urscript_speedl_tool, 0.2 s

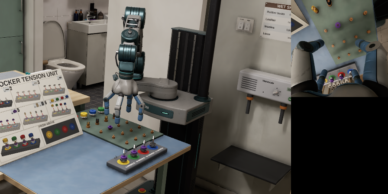R -42 602 1610, 0 100 0, 96 0 -27, 127, tips 0 -72 158, 73 0 158, 0 74 158, -73 0 158. Base. Camera 722, 3 31 95, 100 -9 0

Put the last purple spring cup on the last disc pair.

speedl(in_tool([0.094, -0.108, 0.008, 0.02, 0.00, -0.02]), a=5)
rq_move(82)
set_thumb([0.000, 0.037, 0.000])
set_index([-0.030, 0.000, 0.001])
set_middle([0.000, -0.031, 0.000])
set_ring([0.032, 0.000, 0.001])
set_base([0.000, 0.000, 0.00])
